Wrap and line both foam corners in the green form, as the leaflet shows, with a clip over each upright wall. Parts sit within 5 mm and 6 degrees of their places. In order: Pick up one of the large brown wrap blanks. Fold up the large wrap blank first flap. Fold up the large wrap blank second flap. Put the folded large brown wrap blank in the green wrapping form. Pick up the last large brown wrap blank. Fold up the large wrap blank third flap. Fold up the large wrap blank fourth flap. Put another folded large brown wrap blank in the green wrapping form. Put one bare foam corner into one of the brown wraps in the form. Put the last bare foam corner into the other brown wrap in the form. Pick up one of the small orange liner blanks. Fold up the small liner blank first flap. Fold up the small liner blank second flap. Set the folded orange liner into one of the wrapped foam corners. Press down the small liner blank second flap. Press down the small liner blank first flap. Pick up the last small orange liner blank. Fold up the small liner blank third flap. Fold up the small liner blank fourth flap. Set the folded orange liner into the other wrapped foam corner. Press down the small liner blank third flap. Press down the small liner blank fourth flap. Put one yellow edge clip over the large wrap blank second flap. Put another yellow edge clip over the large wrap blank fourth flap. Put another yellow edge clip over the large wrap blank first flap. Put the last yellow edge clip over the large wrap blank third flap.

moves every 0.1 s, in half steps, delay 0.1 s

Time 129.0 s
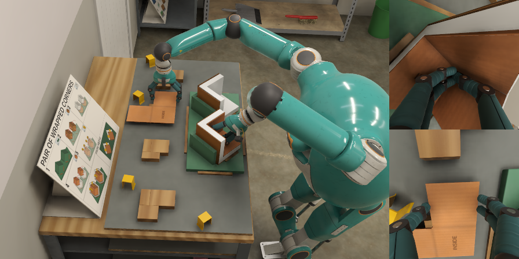C545 R482793587503600504600497497088t500446646i512551647m488551647e548723613 L530786521431572502428431502000t500505645i512496646m488497647e558690469

L527452496500500482500
L530450499500500480500m500501499e514458469
L525460501499500483500e513466476
L514478502499500489500
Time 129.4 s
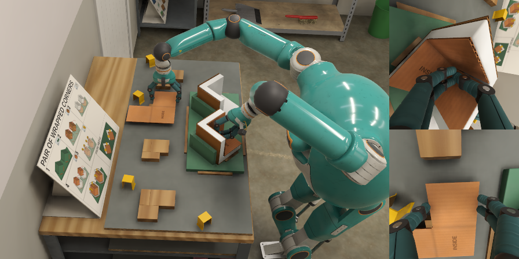C545 R482793587503600504600497497088t500446646i512551647m488551647e548723613 L534778520439579501421439502000t500505645i512496647m488497647e560683463

L504494500500500496500
hold
L500500500
hold
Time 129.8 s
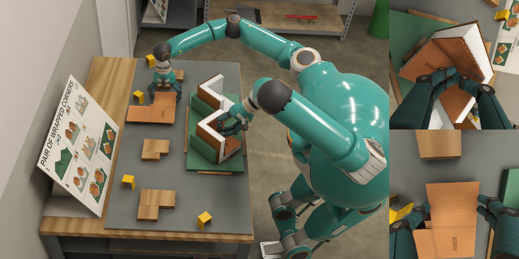C545 R482793587503600504600497497088t500446646i512551647m488551647e548723613 L536775520443582501418443502000t500505645i512496647m488497647e561680461

hold
hold
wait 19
R500484500 L504484500501500497500
R500464500 L508464498501500493500t500506500i500494500m500494500
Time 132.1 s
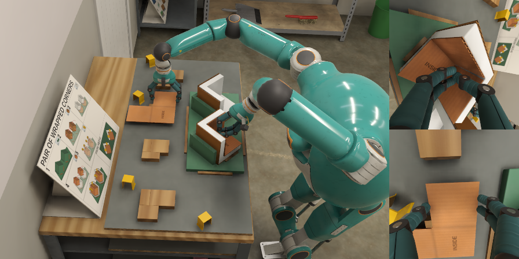C545 R482792587503600504600497497088t500446646i512551647m488551647e548723613 L536774521443582502418443502000t500505645i512496647m488497647e561680460

R503446492500504500500 L509438491506496488500t500518501i500482501m500482501
R508434480500508500500 L508420483516492482500t500523501i500478500m500479500e515464424
R518418458500514500500 L495418462534482477500t500520501i500479500m500478500
R527404441500522500500 L482428442551472476500t500512500
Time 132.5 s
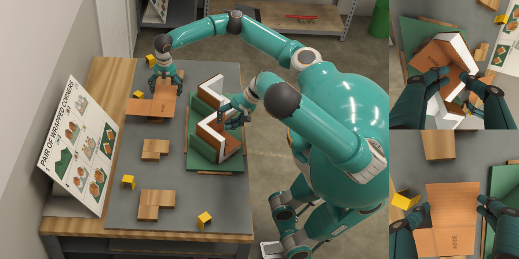C545 R484780584503600503600497493088t500446646i512551647m488551647e549719613 L538760518452587507412452494025t500522646i512480647m488481647e563675451

R531398430500526500500 L475438432560466474500
R533398429500526500500 L472442431562466473500i500497500
R537402425499526498500 L470452428559466470500
R539410419499528498500 L468464424557468466500i500499500e548556362
